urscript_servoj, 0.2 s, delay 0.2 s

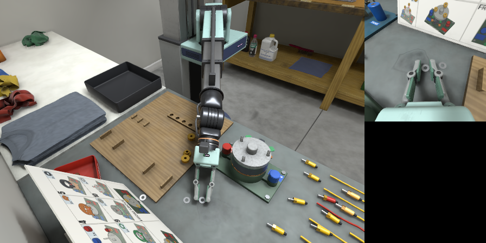R joints 54 83 129 129 -11 -24 -167, 575 -743 20, 45 -74 -50, -85 -52 0, 19. Torso joints 546. Camera 762 -976 581, -53 51 -68, 73 68 -6
servoj([0.9363, 1.4547, 0.129, 0.129, -0.1915, -0.4116, -2.9233])
rq_move(204)
set_torso([0.546])

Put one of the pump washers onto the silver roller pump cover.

servoj([0.9363, 1.4633, 0.128, 0.128, -0.1879, -0.4196, -2.9272])
rq_move(210)
